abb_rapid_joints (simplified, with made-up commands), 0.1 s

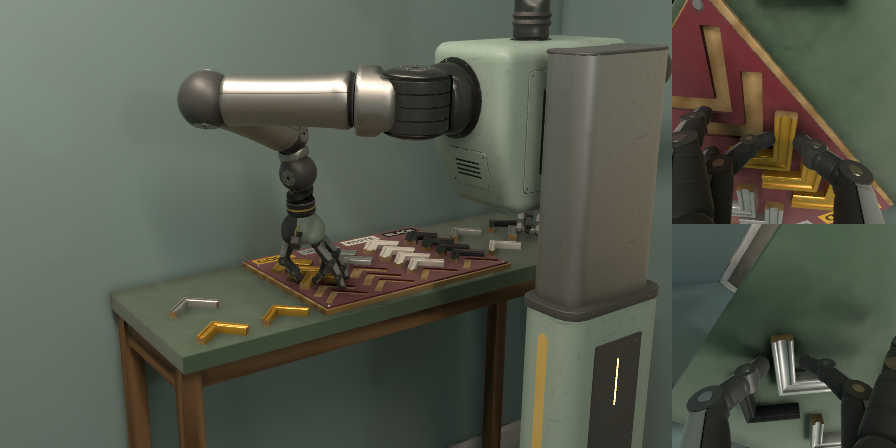R joints 93 70 -115 88 -63 6 -26, 494 -488 23, 5 9 -99, -70 72 3, 30, tips 0 -25 145, 23 102 130, 0 23 146, -23 103 129. L joints 92 49 -114 116 -62 -8 19, 457 205 34, 6 -11 -99, 72 69 -3, 15, tips 0 17 144, 23 -78 145, 0 -16 146, -23 -77 145. Torso joints 731. Base. Camera -981 1088 636, 80 -53 -28, -56 -83 -1
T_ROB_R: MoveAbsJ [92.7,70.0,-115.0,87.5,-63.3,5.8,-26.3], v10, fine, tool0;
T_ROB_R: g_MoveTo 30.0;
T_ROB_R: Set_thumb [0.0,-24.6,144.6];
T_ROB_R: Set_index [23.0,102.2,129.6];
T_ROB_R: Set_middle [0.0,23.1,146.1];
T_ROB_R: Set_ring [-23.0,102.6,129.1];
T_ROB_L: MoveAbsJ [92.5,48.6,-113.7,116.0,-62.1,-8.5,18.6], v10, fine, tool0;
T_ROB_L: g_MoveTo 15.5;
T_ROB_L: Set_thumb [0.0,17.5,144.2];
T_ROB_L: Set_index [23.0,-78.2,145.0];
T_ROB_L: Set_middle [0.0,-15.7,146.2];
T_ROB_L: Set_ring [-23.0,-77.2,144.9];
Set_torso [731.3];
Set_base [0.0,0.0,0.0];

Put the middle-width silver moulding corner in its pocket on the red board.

T_ROB_R: g_MoveTo 28.6;
T_ROB_R: Set_thumb [0.0,-23.6,144.6];
T_ROB_R: Set_index [23.0,101.3,130.0];
T_ROB_R: Set_middle [0.0,22.1,146.1];
T_ROB_R: Set_ring [-23.0,102.3,129.8];
T_ROB_L: MoveAbsJ [92.4,48.6,-113.7,115.9,-62.0,-8.3,18.3], v10, fine, tool0;
T_ROB_L: g_MoveTo 0.6;
T_ROB_L: Set_thumb [0.0,2.5,138.2];
T_ROB_L: Set_index [23.0,-78.4,145.0];
T_ROB_L: Set_middle [0.0,8.3,135.2];
T_ROB_L: Set_ring [-23.0,-77.3,144.8];
Set_base [0.1,0.0,0.0];
